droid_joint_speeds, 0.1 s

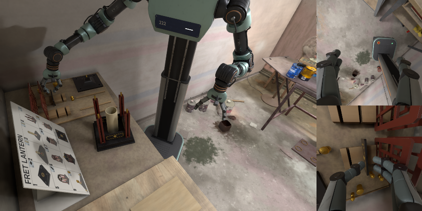R joints -4 49 68 45 -56 24, 416 -636 945, 23 -19 -95, 75 -59 30, 18, tips 0 -18 145, 12 17 147, -12 17 147. L joints -25 26 137 25 -107 110, 270 286 1055, 0 0 -100, 0 -100 0, 126, tips 0 75 145, 12 -74 147, -12 -74 147. Torso joints 945. Base. Camera 1010 213 1669, -72 -20 -67, -36 93 11

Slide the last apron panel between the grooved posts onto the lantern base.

[0.15, -0.15, -0.30, -0.07, 0.11, -0.20, 0.86, 0.000, 0.000, 0.000, 0.000, 0.000, 0.000, 0.000, 0.000, 0.000, 0.01, -0.01, 0.00, -0.01, -0.01, -0.01, 0.00, 0.000, 0.000, 0.000, 0.000, 0.000, 0.000, 0.000, 0.000, 0.000, 0.000, 0.000, 0.000, 0.00]
